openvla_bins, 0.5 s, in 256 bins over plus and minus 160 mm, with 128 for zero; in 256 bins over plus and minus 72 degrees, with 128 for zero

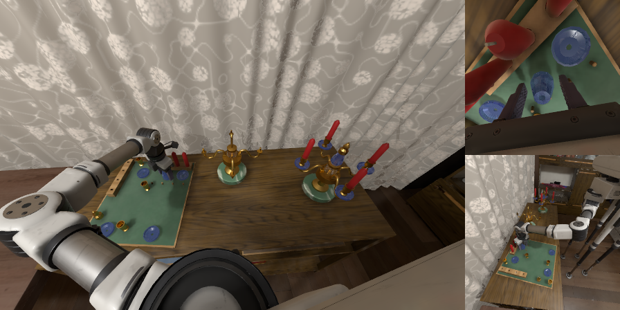R -306 89 780, 0 69 73, 84 39 -37, 56. Base. Camera 1447, 0 -69 -73

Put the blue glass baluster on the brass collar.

128 134 135 128 128 128 118 128 128 128
